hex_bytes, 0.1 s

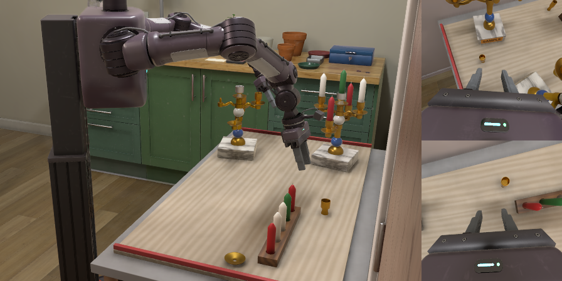R 297 589 1413, 28 95 -15, -48 0 -88, 44. L 278 538 1911, 43 78 -46, -73 0 -68, 44. Base. Camera 729, 0 34 94, 100 -1 0

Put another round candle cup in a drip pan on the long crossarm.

8A08918C684F87876D9A680080080080080080099C800800800
